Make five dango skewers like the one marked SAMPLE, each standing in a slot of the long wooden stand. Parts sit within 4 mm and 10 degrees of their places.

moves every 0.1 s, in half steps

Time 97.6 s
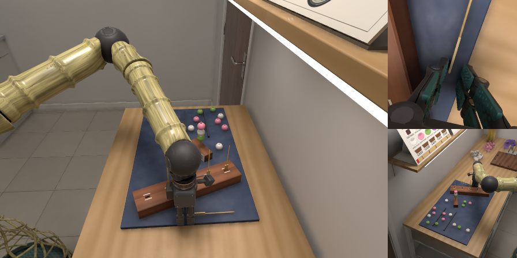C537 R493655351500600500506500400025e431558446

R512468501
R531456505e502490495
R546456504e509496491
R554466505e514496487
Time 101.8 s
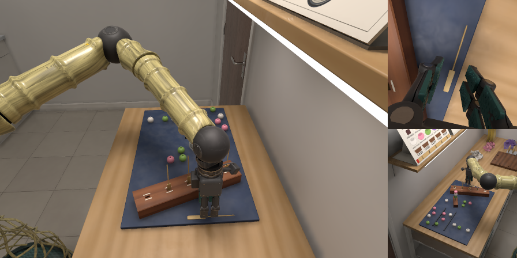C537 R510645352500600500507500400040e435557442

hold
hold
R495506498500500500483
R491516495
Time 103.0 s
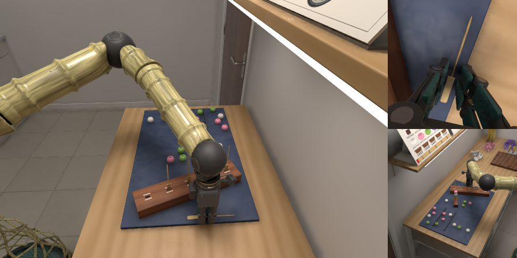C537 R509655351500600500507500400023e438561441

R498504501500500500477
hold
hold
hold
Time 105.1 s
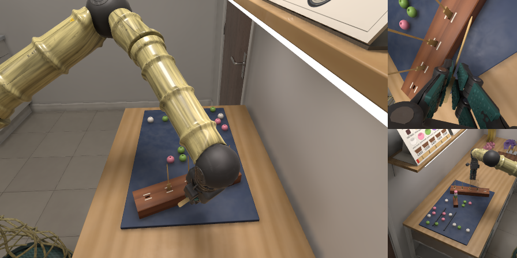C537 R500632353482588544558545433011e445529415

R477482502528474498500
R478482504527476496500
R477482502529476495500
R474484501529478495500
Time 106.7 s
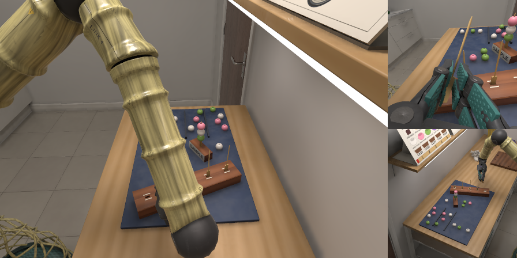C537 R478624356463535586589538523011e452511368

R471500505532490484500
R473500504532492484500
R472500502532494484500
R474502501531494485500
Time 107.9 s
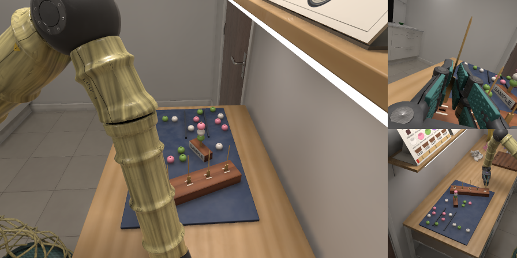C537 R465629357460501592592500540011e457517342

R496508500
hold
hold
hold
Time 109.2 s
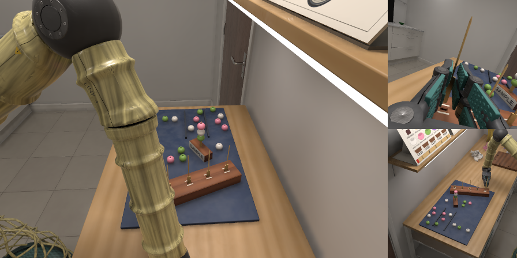C537 R464630358460500591591500540011e458519341

R505516506502500499500
R504516503e512520507
R500516500e513520518
R498514501500500500500e513520518
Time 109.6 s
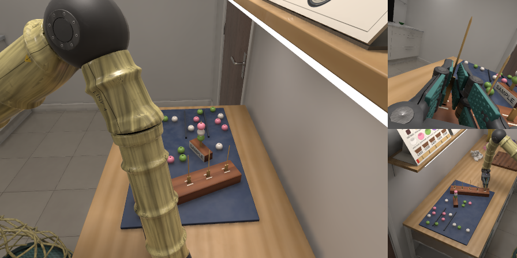C537 R465634359460500591591499540011e461523342

R496514502e512520516
R496518500e513524505
R496528502e514526493
R496526502e513526489
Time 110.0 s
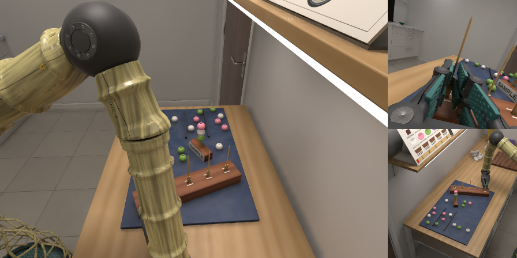C537 R465639359459499591591499541011e463527343

R498520501
R498510501
hold
hold
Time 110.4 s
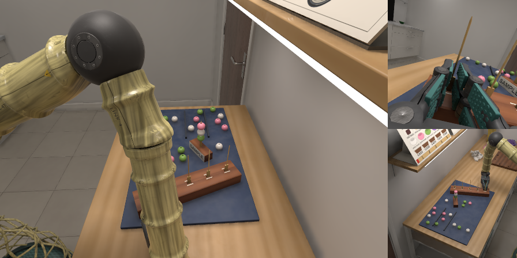C537 R465642359459499591591500541011e464529343

R498498501500500500523
hold
hold
hold
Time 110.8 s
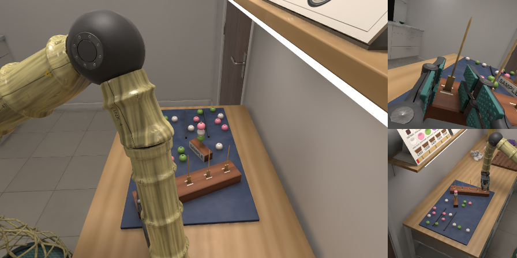C537 R466642359459499591591500541034e464529343

R497498499
R499488494
R501474488
R502446490499500498500
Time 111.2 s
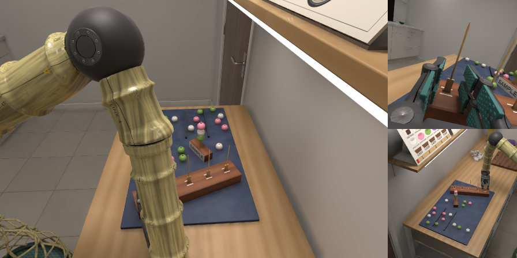C537 R466639357459499591591500541034e463527344

R500424496496500497500
R497412499488500490500
R495412503481500483500
R494418510474498479500
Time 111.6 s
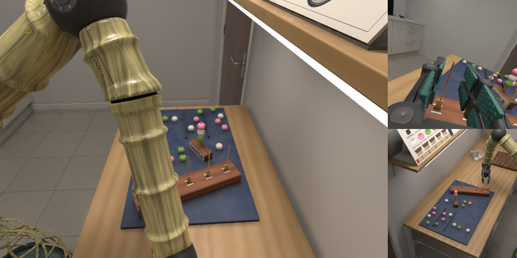C537 R468622356460510591592497540034e452510354

R495426513472498478500
R502432521471496476500
R508438530471496476500e448464581
R518456542470496479500e457480585
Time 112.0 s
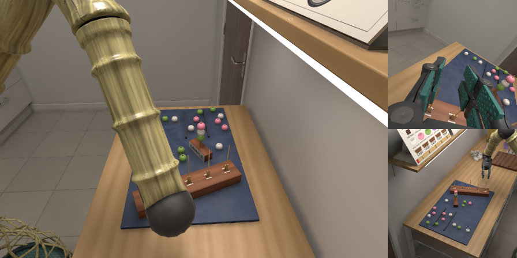C537 R468607361463536585590490543034e434494374

R527474551470496479500e463492585
R536496556473496480500e470504584
R542516555471496481500e471514587
R546536553471496481500e469518593
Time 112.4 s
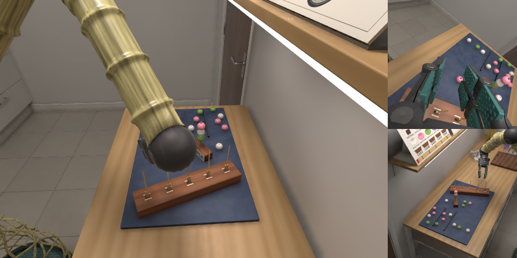C537 R473604373468560573586487549034e425492394

R535536554470494479500e464522595
R523532556469494477500e460526597
R514532556469494477510e460532597
R512536552468494480500e466540594
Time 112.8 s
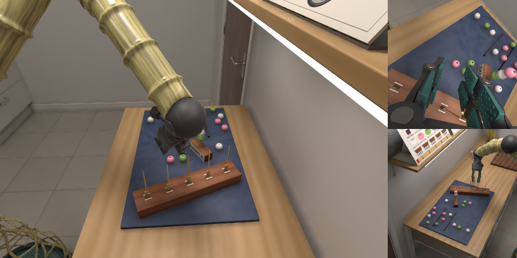C537 R481613384475579556581486557034e416498415

R516542550468494480500e469550591
R523548547468492480500e467556592
R529554541469492482500e461560590
R528556540469492482500e459566589
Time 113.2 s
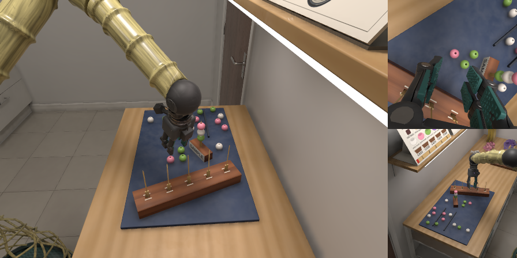C537 R485623395484593534576489564044e408509435

R520550541469492482500e452570590
R513546540469492482500
R512546539470492484500
R514548533474494488500
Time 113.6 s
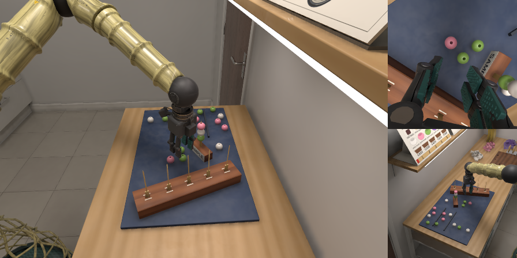C537 R489633403494599514571495570044e399525452

R514548529480496490500e471564550
R511540523488498493500e483550535
R507532519496498495500e496534520
R503524510
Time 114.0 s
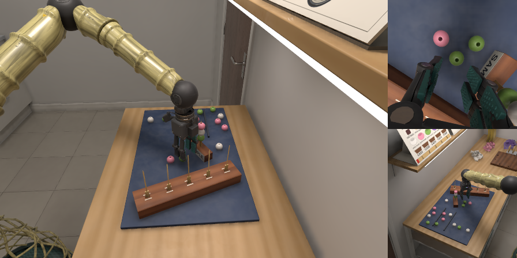C537 R492643409500600500569500572044e395536460

R502516504
R501506502500500500500
hold
hold
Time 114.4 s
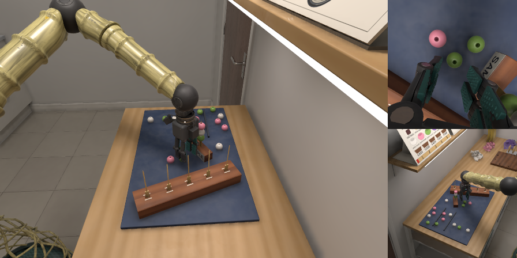C537 R492646410500600500569500573044e396537460

hold
hold
hold
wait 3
R498508501499500498493
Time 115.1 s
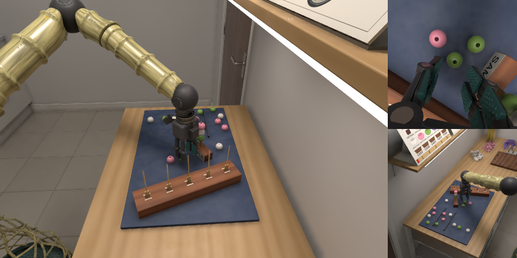C537 R492646410500600500569500573044e396537460

R494516501
R494528501
R496534502
R498530501e507520505
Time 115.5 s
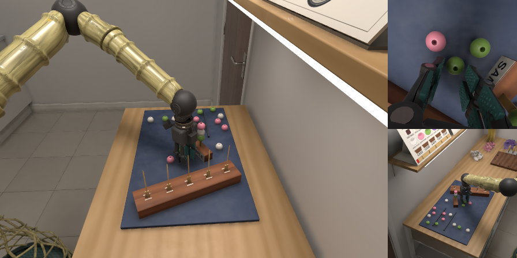C537 R492651410501600500569500573037e397539461

R500518500
hold
R497500499500500500500
R497498499500500500484
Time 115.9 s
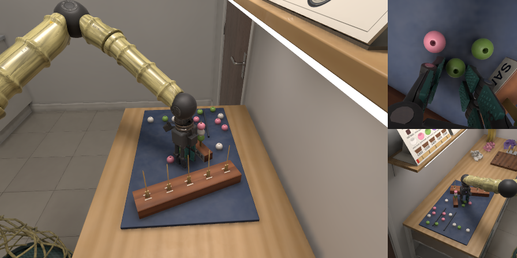C537 R492654410500600500569500573037e397541461

hold
hold
hold
hold
R500500500500500500492
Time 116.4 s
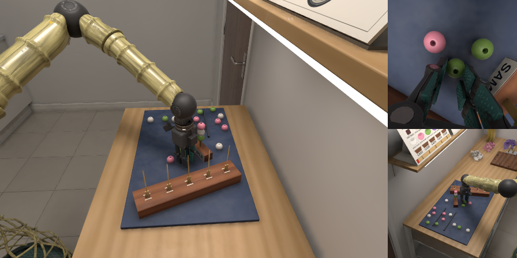C537 R491654410500600500569500573027e397541461

hold
hold
R497486499
R496468497
R495442489500502500500e482474495
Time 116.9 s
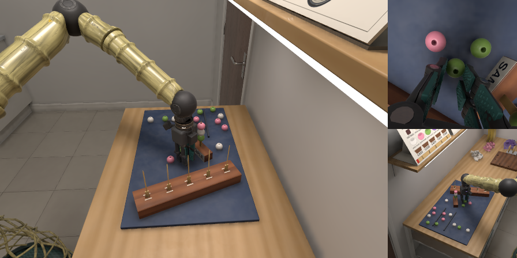C537 R491651410501600500569500573027e396539461

R490422478500506500500e479466493
R481412465500510500500e476454487
R475412452498512501500e479452484
R470418439499512503500e482454482
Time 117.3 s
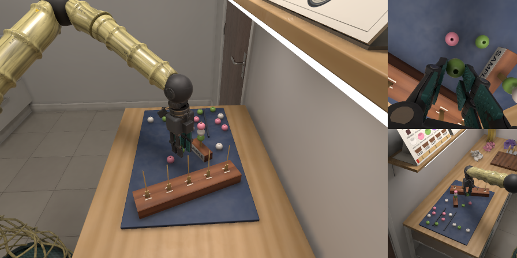C537 R488633402501600500573499568027e391530458

R469424433499512503500e486456480
R467430427498512501500e488458479
R463432424498514501500e490460480
R462436421500514500500e496464478
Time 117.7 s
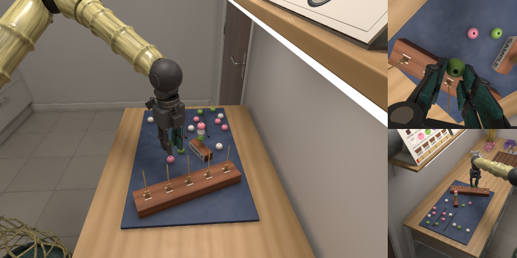C537 R481617387501600500580500560027e388520453

R461442419500512500500e499466476
R461452419498512501500e503468474
R462456423499512503500e507472477
R469466431499510503500
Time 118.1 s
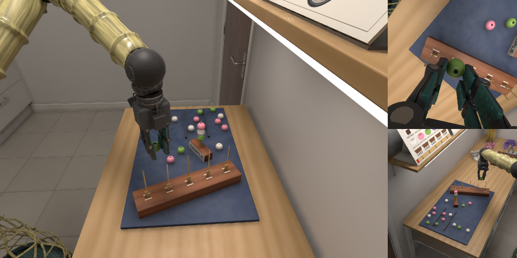C537 R473606370501600501585499553027e388512448

R473476440498506501500
R477486449498504501500
R481494460e511492490
R488502475
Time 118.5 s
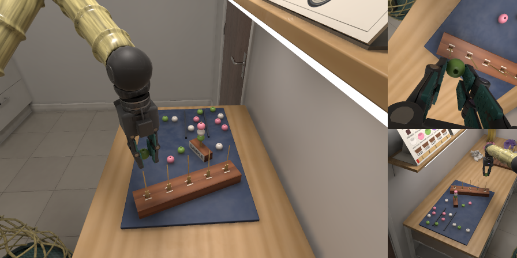C537 R468602358500600500587499550027e391508443

R495508489
hold
R497502499
hold
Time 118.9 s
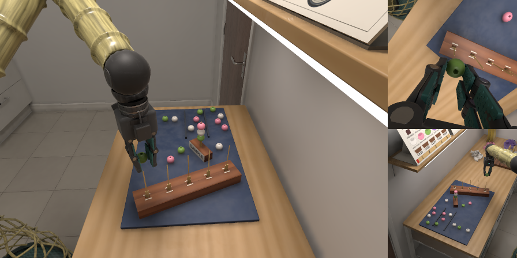C537 R467603357500600500587500550027e392508443

hold
R497510504
R494522505
R494536505
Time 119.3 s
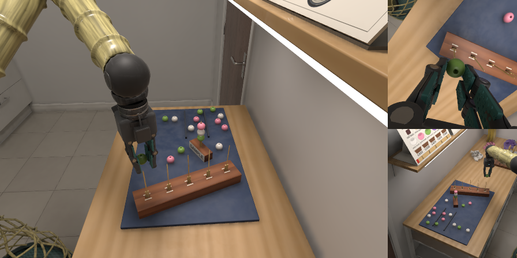C537 R466606357500600500587500550027e392508443

R495542504e512516507
R496538502
R498528501
R496526502
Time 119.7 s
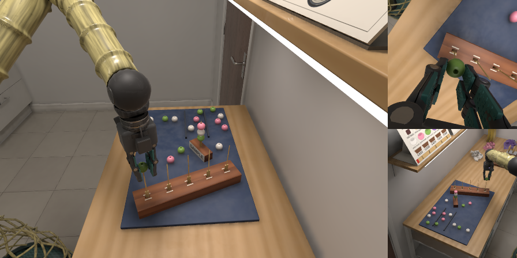C537 R466614358500600500587500550027e395511444

R496532502
R497548504e521518506
R498564505e527526509
R497570504e530526503
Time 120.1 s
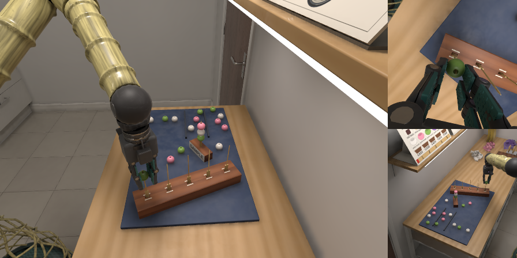C537 R466625359500600500587500550027e399515445

R498566501e532520498
R497550499
R497532499
R498514501
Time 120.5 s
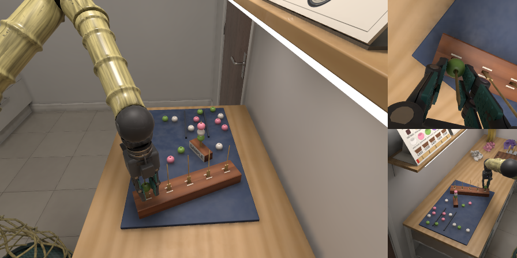C537 R465636359500600500587500550027e405518444

hold
hold
hold
R499500498500500500517
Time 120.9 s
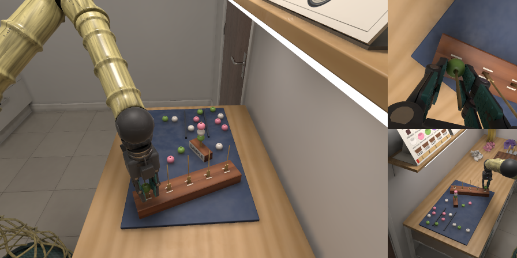C537 R465636359500600500587500550027e405518444

hold
hold
hold
R498490501
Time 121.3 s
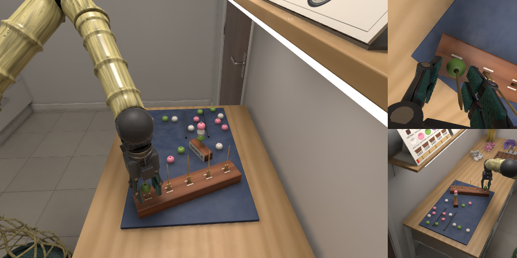C537 R465636359500600500587500550044e405518444

R500478500
R500454500e475490508
R498426501e461482510
R499412503500502500500e454474507
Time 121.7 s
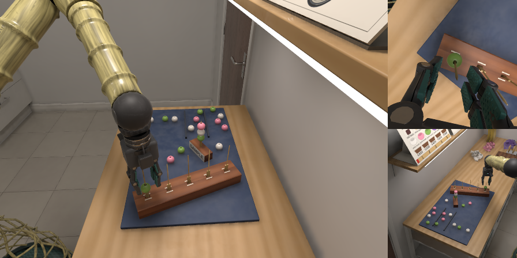C537 R465624359500600500587500550044e400515445

R500414504500508500500e457478508
R503428516500516500500
R512450539498526501500
R518472556498532501500e468534540
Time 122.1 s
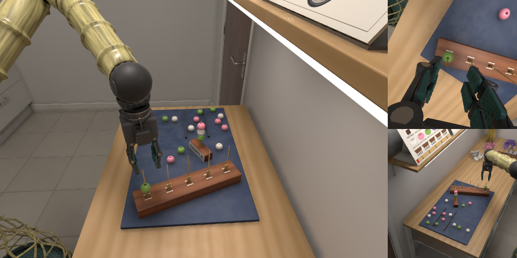C537 R467611363501600500592500539044e391514448

R521490566500536500500e475544541
R522502567503538501500e480548541
R522510567502538499500
R522516567500538500500
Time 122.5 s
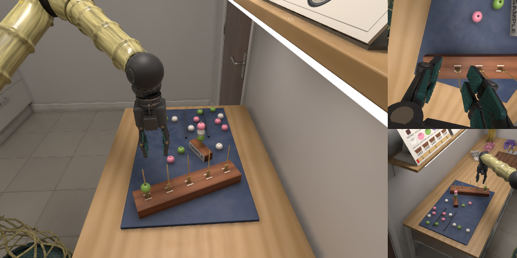C537 R472612379500600499600500508044e386524457

R520520568500538500500e484548532
R521524566502538499500e486550531
R520526564502536499500e489548528
R520528564502536499500e489542523
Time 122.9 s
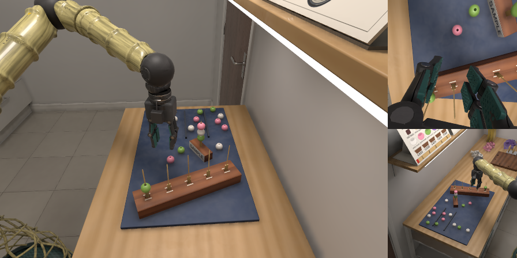C537 R476617394500600499598500480044e382535464

R520530564502538499500e489544523
R518532560502538499505e491546522
R520534559502538499500e492544520
R519538557502536499500e493542517
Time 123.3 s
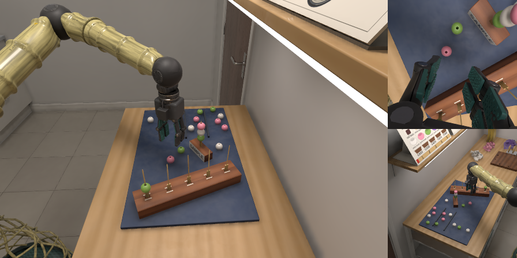C537 R481624407499600499588500453049e380545469

R516540557502536499497e493544517
R515542553502536499500e494544516
R515544548500536500500
R515546544500532500500
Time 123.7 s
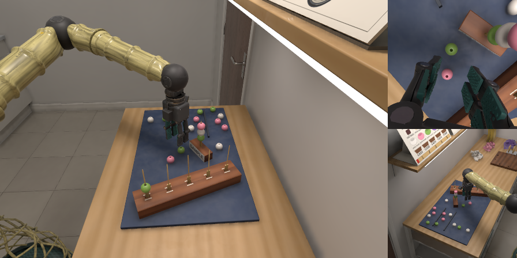C537 R484634418499600499572500431046e379555472

R513544536501526497500
R509542527501520497500e499532507
R504540518502512499500e501530506
R503532510e503526505
